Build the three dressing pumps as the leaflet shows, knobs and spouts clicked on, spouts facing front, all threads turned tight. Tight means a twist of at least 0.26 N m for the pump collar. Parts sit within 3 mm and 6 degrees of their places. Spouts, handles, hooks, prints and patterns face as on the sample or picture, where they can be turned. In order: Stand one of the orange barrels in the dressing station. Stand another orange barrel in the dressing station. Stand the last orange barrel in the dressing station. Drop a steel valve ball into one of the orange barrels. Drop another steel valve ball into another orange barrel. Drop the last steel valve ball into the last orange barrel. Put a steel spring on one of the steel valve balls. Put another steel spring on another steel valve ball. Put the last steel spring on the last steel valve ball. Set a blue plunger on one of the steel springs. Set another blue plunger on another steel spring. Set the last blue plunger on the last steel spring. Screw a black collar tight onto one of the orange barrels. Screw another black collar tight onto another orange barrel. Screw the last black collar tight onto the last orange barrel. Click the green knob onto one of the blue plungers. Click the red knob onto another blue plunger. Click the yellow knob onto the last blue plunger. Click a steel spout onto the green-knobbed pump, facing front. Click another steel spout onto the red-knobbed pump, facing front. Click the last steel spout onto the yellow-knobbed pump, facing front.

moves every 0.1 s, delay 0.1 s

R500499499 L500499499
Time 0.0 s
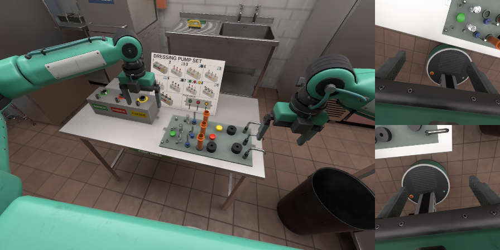C548 R571595318500600499598500483110e649554271 L458596363500600500599500483110e374552323 E509548

B501502500
B503507500
B505515500
B508523500
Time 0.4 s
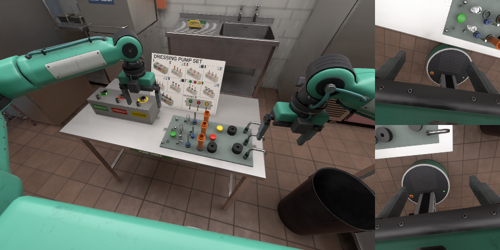C548 R571595318500600499598500483110e648554272 L458596364499600500599500483110e373552323 E509548

B511531500
B514537500
B516544500
B518549500
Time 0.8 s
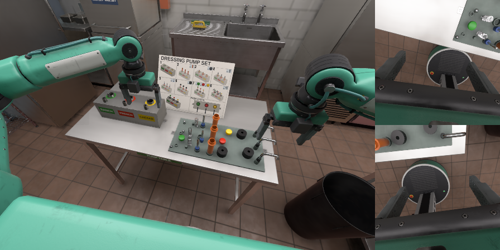C548 R571595318500600499598500483110e649554272 L458596364500600500599500483110e374552323 E509548

B520555500
B521559501
B522562501
R498499499 B523565500
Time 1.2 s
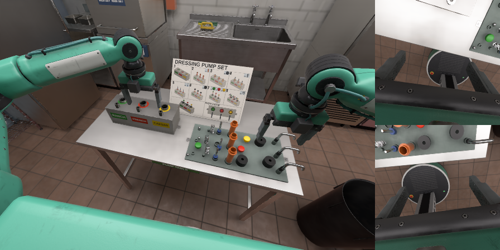C548 R571595318500600499598500483110e652554270 L458596364500600500599500483110e377552321 E509548

B524567500
B525568500
B525568500
B525568500
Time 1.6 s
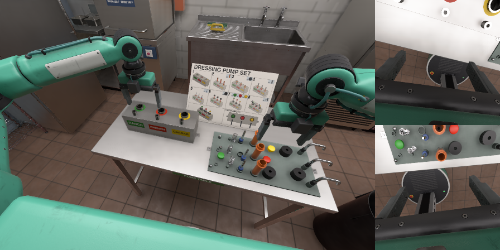C548 R571595318500600499598500483110e649554271 L458596364500600500599500483110e374552323 E509548

B524566501
B523563501
B522561500
B520556500
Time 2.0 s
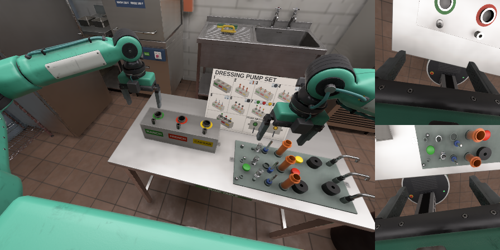C549 R571595318500600499598499483110e650554271 L459596363500600500599500483110e375552322 E509548

B518551500
B516545500
B514539500
B512532500
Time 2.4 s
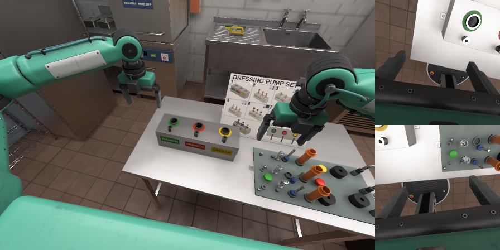C549 R572595317501600499598499483110e652554270 L459596363500600500599500483110e377552321 E509548

B509525500
B506517500
B504510501
hold
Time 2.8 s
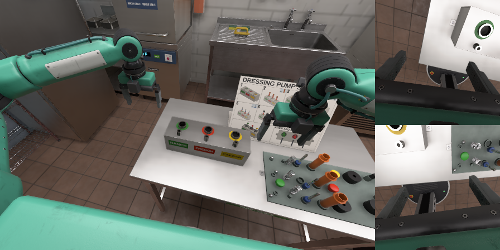C549 R572595317501600499598499482110e650554271 L459596363500600500599500483110e375552322 E509548

hold
hold
hold
hold
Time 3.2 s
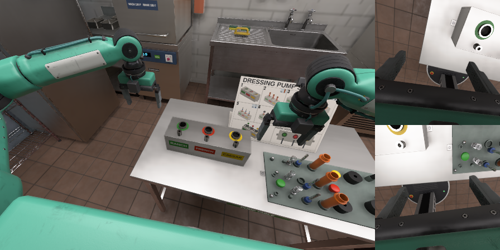C548 R571595318500600499598500483110e649554272 L458596364500600500599500483110e374552323 E509548

hold
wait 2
E499500
E484500
E455500
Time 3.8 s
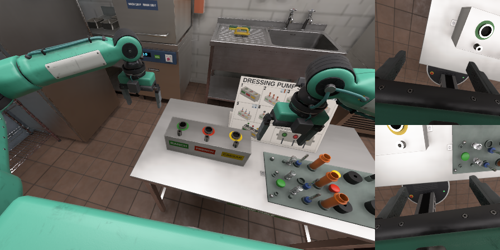C548 R571595318500600499599500483110e649554272 L458596363500600500599500483110e374552322 E509548

E420500
E394500
E386500
E399500
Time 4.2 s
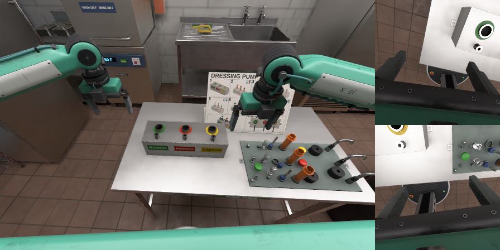C548 R539595336501600499599500515110e628554318 L418596343500600500599500516110e352552277 E490548

E430500
hold
hold
hold
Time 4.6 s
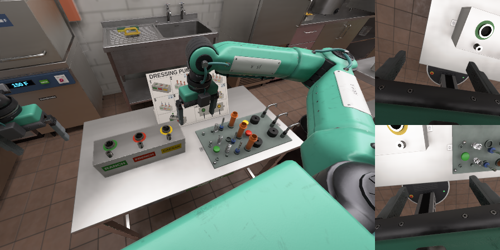C548 R507595344501600499590500544110e597554352 L388596315500600500590500544110e344552232 E473548

hold
hold
hold
R507502506500503500495 L496499490500498500500
R515506514500507500485 L490499480500496500500
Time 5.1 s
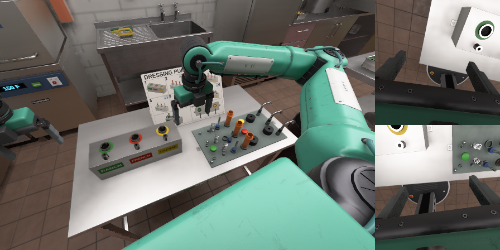C548 R506595344501600499590500544108e597554352 L387596313500600500589500545110e344552229 E473548

R525510523500511500500 L484499467500494500500
R532513530501514500490 L479499458500492500500
R536515535501515500500 L476499454500491500500
R536516536500516500490 L476499453500491500500
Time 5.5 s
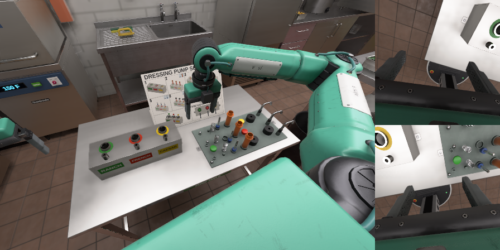C548 R515599353501600499595499531085e606556348 L381596301500600500585500552110e342553216 E473548

R536516537500516500500 L476499454500491500500
R536516537501516500489 L477500456500491500500
R536516536501516500500e519500485 L482500465499493500500
R536515536501516500490 L488499476499495500500
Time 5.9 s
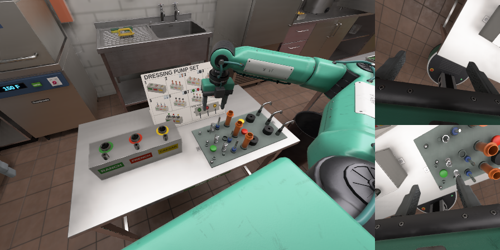C548 R532607371500600499600500505064e619559338 L369596281500600500577500564110e343555190 E473548

R536515536501516500500 L494499489
R536517536501516500490
R535517535501516500500
R531517531501515500500
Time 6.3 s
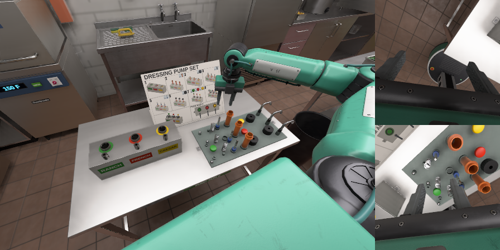C548 R547614386500600500598500481044e624560334 L367596276500600500575500567110e343555187 E473548

R521518520500512500500 L500499498
R510518509501508500500
R503511502501504500500
R501503500
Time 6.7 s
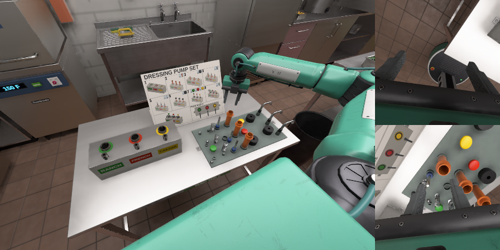C548 R555622394500600500594500466044e624561333 L366596276500600499575500567110e343555186 E473548

hold
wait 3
R500498498
L501499498
R500498498
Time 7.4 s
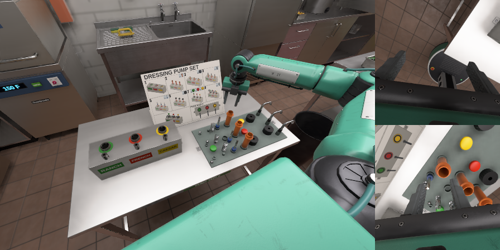C548 R555622394500600500594500466044e624561333 L366596276500600499575500566110e343555186 E473548

hold
L500499499
hold
R501503499
R504510499
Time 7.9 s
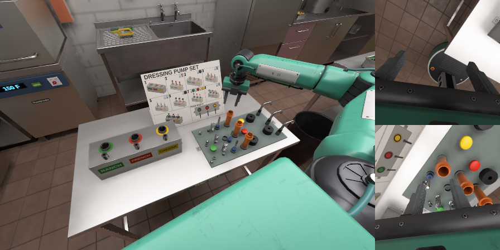C548 R555622393500600500594500466044e624561333 L367596276500600499575500566110e343555186 E473548

R507519498
R509527498
R509528498
R506523499
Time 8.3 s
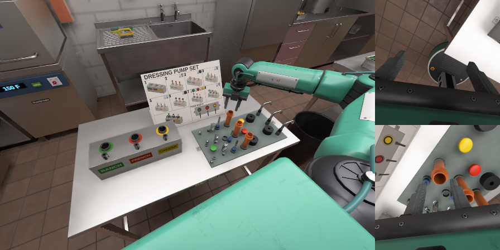C548 R558633393500600500594500466044e625563331 L367596276500600500575500566110e343555186 E473548

R502517499
R500512499
R500507499
hold
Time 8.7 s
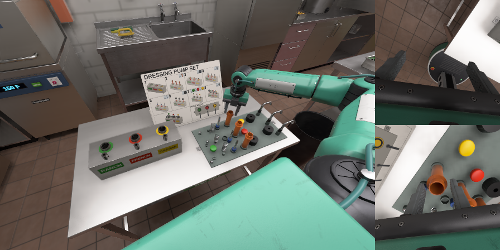C548 R559639393500600500594500466044e625564332 L367596276500600499575500566110e343555186 E473548

R500500499
R500499499500500500478
hold
hold
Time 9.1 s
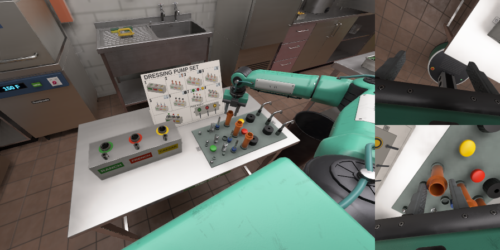C548 R558639393500600500594500466026e625565332 L367596276500600499575500566110e343555186 E473548

hold
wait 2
R500488499
R500475499500501500500e501492500
R495461497500503500500e500489501
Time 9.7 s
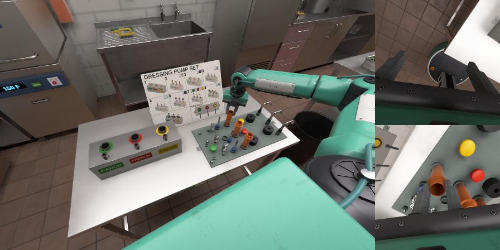C548 R558636393500600500594500466026e625563331 L367596276500600499575500566110e343555186 E473548

R488452494500505500500
R480450491500506500500
R472455488500507500500
R462468484499508500500
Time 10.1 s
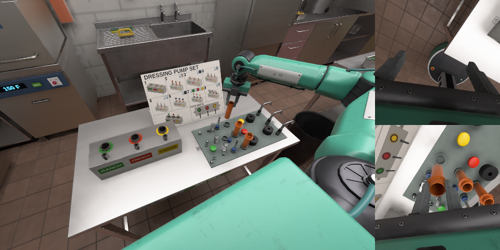C548 R552617391500600500591500459026e624560334 L366596276500600499575500566110e343555186 E473548

R454480481499508500500
R448488479500508500500
R448491479500508501500e470497524
R448493478500508501500
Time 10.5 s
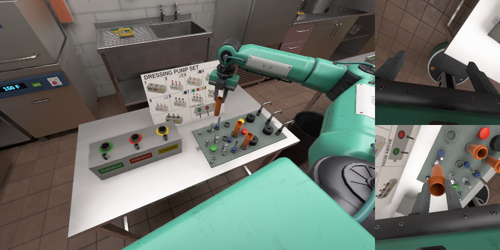C548 R532609383500600500585500448026e613559343 L367596276500600499575500566110e343555186 E473548

R449492478500508500500
R448493477500508500500
R449493478500508501500
R449493478500508501500
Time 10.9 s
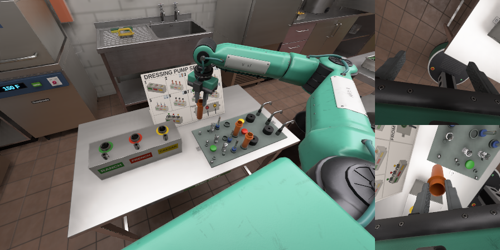C548 R510606375501600500579500438026e597559353 L367596276500600499575500566110e343555186 E473548

R449493478500508500500
R448493479500508500500e452497517
R448494479500508501500e450495514 Le500498501
R448494478500508501500e449494512
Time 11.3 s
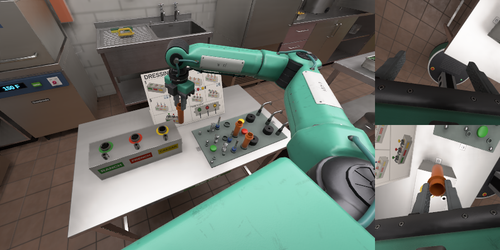C548 R488604366501600500571500429026e577558360 L367597276500600499575500566110e344555186 E473548

R450495478500507501500e448497508
R449494478500507501500
R449495479500508501500
R450495479500508500500
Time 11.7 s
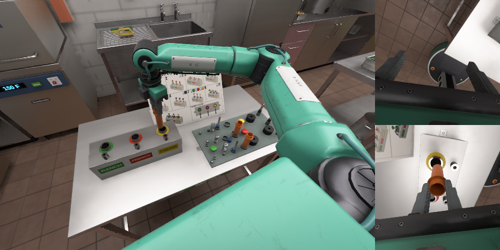C548 R466602357500600500562500422026e555556363 L367596276500600499575500566110e344555186 E473548

R450495479500508500500
R449495478500508501500
R449496478501508501500
R450495479501508501500
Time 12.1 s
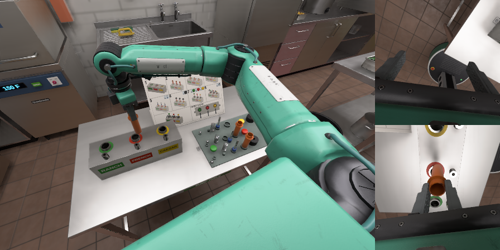C548 R444600349500600499552499415026e532555360 L367596276500600499575500566110e344555186 E473548

R451495479500508501500
R450496479500508501500
R454498481500507501500
R468506486501506501500
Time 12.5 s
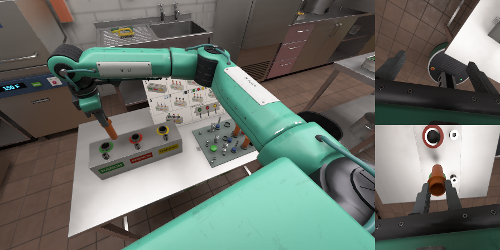C548 R422599341501600499542499409026e510553353 L367596276500600499575500566110e344555186 E473548

R485514493501504501500
R497511498
R501503500
hold
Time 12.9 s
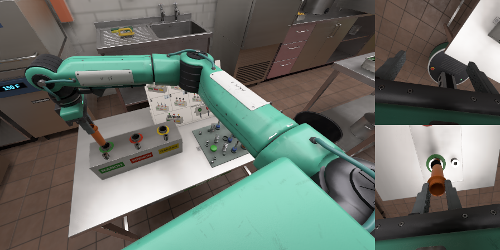C548 R415603338500600500537500407026e506555351 L367596276500600499575500566110e344554186 E473548

R501499499
hold
hold
R503499500500501500500
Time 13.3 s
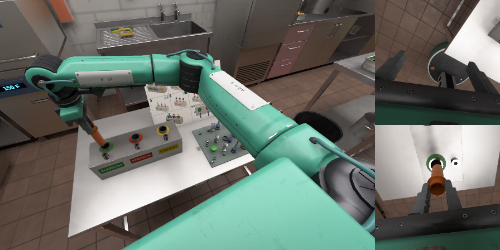C548 R415603338500600500538500407026e506555351 L367596276500600500575500566110e344555186 E473548

R504499501
R503499500
hold
hold
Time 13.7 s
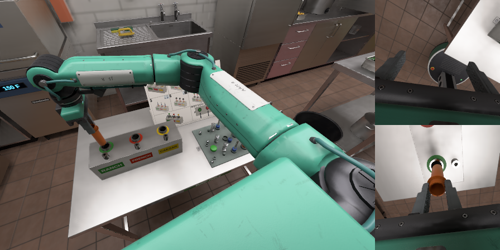C548 R415603338500600500537500407026e507555351 L367596276500600500575500566110e344555186 E473548

hold
R501506502499500500500
R500512504498500499500
R501514503
R501512500
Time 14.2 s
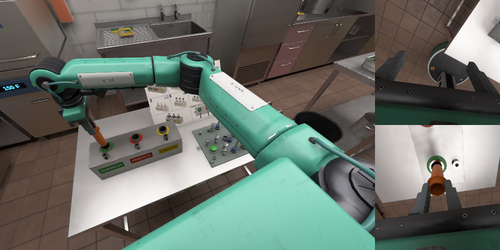C548 R415607339501600498537498407026e506557351 L367596276500600500575500566110e344555186 E473548

R502512499
R502514499
R502518500
R501520500
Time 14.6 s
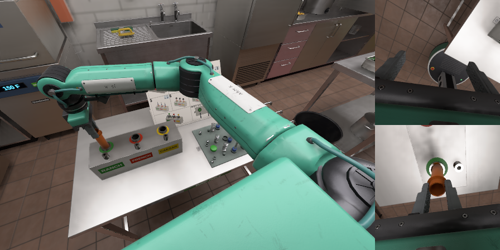C548 R415612339501600498537498407026e506560351 L367596276500600500575500566110e344555186 E473548

R501521500
R501521499
R502521499
R502520500
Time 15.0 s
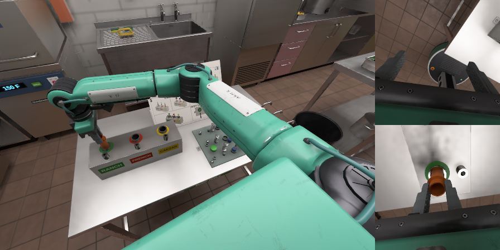C548 R415622339501600498537498407026e506566351 L367596276500600500575500566110e344555186 E473548

R501519500
R501516500
R502510499
R502503499
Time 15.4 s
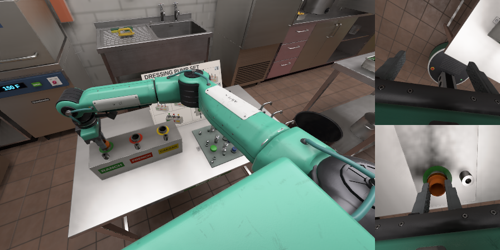C548 R415630339501600498537498407026e506569350 L367596276500600500575500566110e344555186 E473548

hold
hold
R501500500500500500511
hold
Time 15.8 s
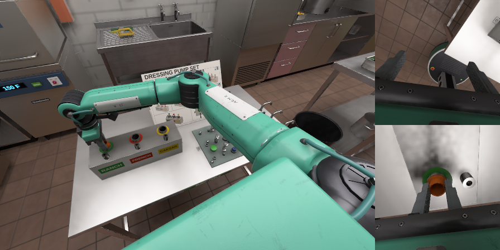C548 R415630339501600499537498407030e506569350 L367596276500600500575500566110e344555186 E473548

hold
hold
R502494500
R503483500
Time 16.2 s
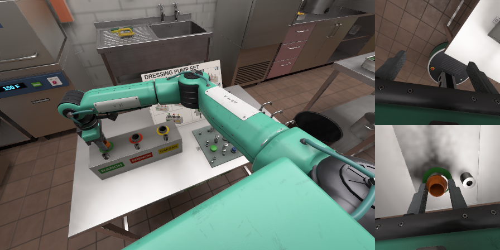C548 R415630339501600499537498407037e506569350 L367596276500600500575500566110e344555186 E473548

R514477502
R533480507
R548488511
R554495513
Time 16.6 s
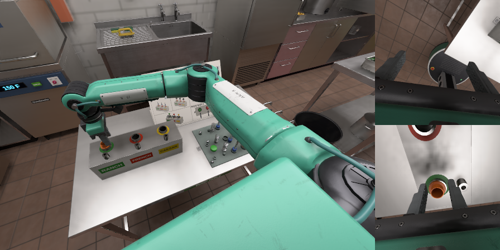C548 R427622342501600499537499407037e518565356 L367596276500600500575500566110e344555187 E473548

R556499513
R555500512
R555500512
R555501512
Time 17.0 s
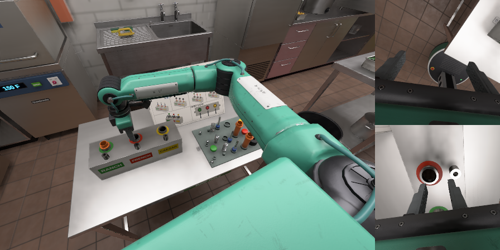C548 R449622347501600499537499407037e540565362 L367596276500600500575500566110e344555186 E473548

R556501513500500500503
R556501513
R556500513
R555500513
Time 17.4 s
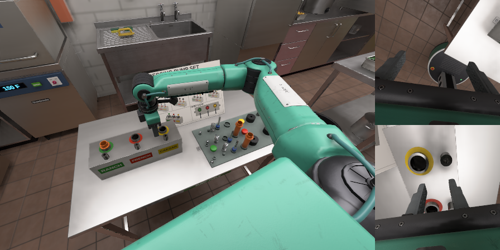C548 R473623353500600499537499407040e564565362 L367596276500600500575500566110e344555186 E473548

R555500513
R555500513
R556501513e554496484
R556501513e553495481
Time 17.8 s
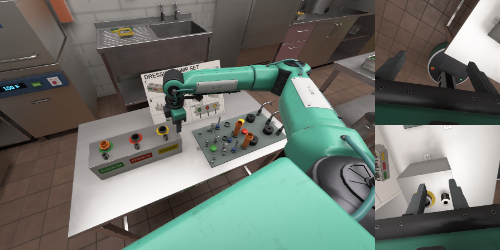C548 R496624358500600499537499407040e588565356 L367596276500600500575500566110e344555186 E473548

R556501513e551495478
R555501513e548495476
R554500513500500500503
R555500513
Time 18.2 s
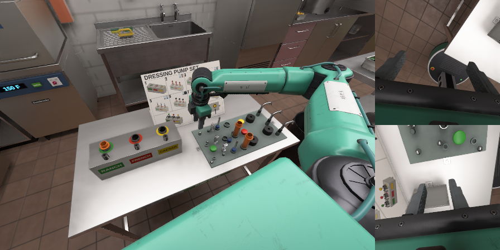C548 R519624363500600499537499407043e609562346 L367596276500600499575500566110e343555186 E473548

R556500513
R555500512
R554500513
R554500513
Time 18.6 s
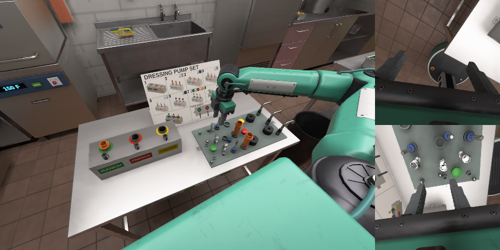C548 R542624369500600499537499407043e626560331 L367596276500600500575500566110e343555186 E473548

R554501513
R554502512
R544507510501500500500
R527514506
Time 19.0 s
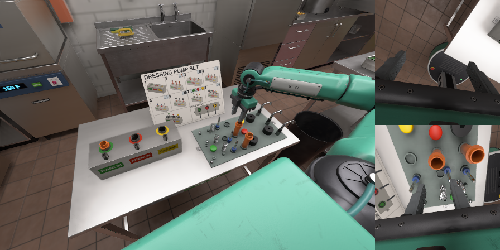C548 R563626374499600499537500407043e636559318 L366596276500600500575500566110e343555186 E473548

R512514502
R503507500
hold
hold
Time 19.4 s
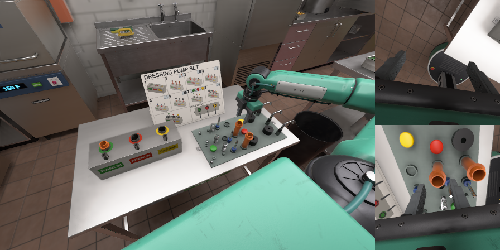C548 R566630375500600500537500407043e637559317 L366596276500600499575500566110e343555186 E473548

hold
hold
hold
R498499499
hold
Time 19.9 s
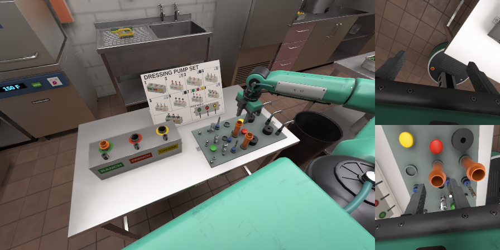C548 R566630375500600500537500407043e637559317 L366596276500600499575500566110e343555186 E473548

hold
hold
R500506499
R499513499
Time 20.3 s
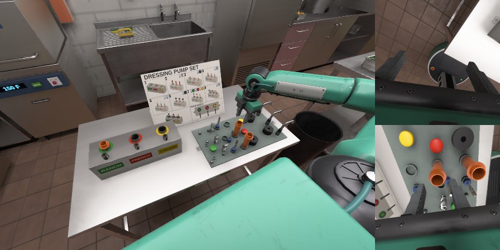C548 R566630375500600500537500407043e637559317 L366596276500600499575500566110e343555186 E473548

R499517499
R500515500
R501512499
R501509499
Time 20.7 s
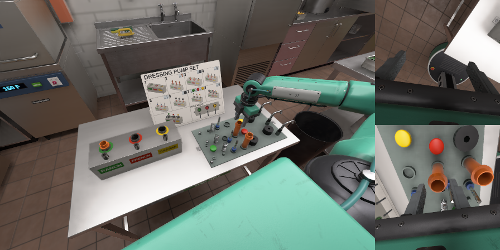C548 R566637375500600500537500407043e636560319 L366596276500600499575500566110e343555186 E473548

R500505499
hold
hold
R500499499500500500479
